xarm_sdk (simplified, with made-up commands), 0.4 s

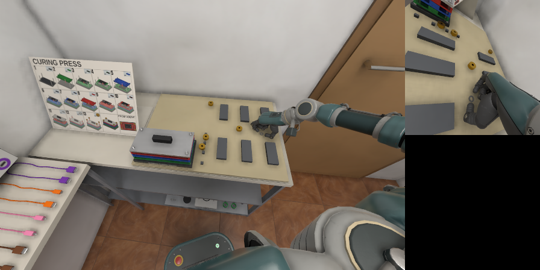R 451 -402 10, 0 1 -100, 81 59 0, 15, tips 18 26 107, 17 67 107, 6 44 74, -10 41 66, -22 39 59. Base. Head -17 53. Camera 123 -27 575, 57 -17 -80, -29 -96 0
arm.set_servo_cartesian([450.8, -401.8, 9.9, 179.7, -0.2, 126.3])
arm.set_gripper_position(131)
arm.move_thumb(17.7, 25.8, 106.5)
arm.move_index(17.5, 67.5, 107.4)
arm.move_middle(5.9, 43.7, 73.7)
arm.move_ring(-9.7, 40.5, 66.3)
arm.move_little(-21.7, 39.5, 59.4)
base.move(0.0, 0.0, 0.0)
head.move(-17.1, 53.3)

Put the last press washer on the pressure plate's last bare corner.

arm.set_servo_cartesian([450.8, -401.2, 6.0, 179.7, -0.2, 126.3])
arm.set_gripper_position(93)
arm.move_thumb(17.5, 29.8, 106.3)
arm.move_index(17.5, 64.4, 108.2)
arm.move_middle(5.8, 43.8, 73.6)
arm.move_little(-21.5, 39.3, 58.7)
head.move(-17.0, 53.3)
